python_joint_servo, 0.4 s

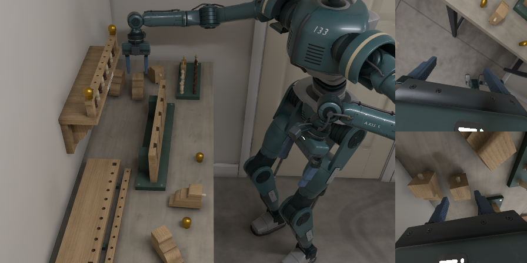R joints 50 52 -30 48 70 -90 100, 520 -525 99, 12 23 -97, -89 45 0, 60. L joints 31 80 -26 130 75 -82 34, 396 330 221, 35 -5 -93, -18 -98 -1, 110. Torso joints 437. Base. Camera 1068 970 1094, -38 -67 -64, -88 48 2
right.servo_j([0.876, 0.913, -0.531, 0.843, 1.229, -1.566, 1.748])
right.gripper.move(0.060)
left.servo_j([0.533, 1.400, -0.452, 2.266, 1.303, -1.435, 0.586])
left.gripper.move(0.110)
torso.move(0.437)
base.move(0.000, 0.000, 0.000)

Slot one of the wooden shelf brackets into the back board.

right.servo_j([0.846, 0.854, -0.537, 0.766, 1.208, -1.487, 1.705])
